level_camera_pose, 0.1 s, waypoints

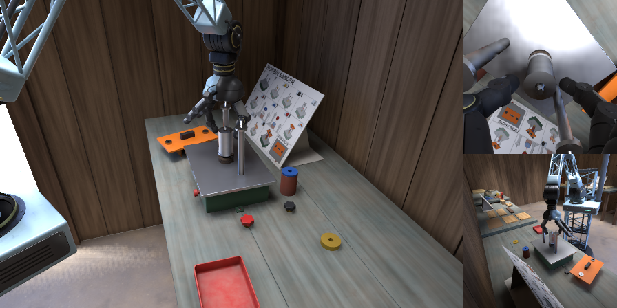R -22 455 904, 0 100 0, -85 0 52, 56, tips 0 -41 176, 30 125 157, 0 38 178, -30 124 157. Camera 663, 0 52 86, 100 1 0
R494614476500600500415500552056t500500500i500500500m500500500r500500500

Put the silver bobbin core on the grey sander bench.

R494616476500600500415500552052t500504500i500501499m500496500
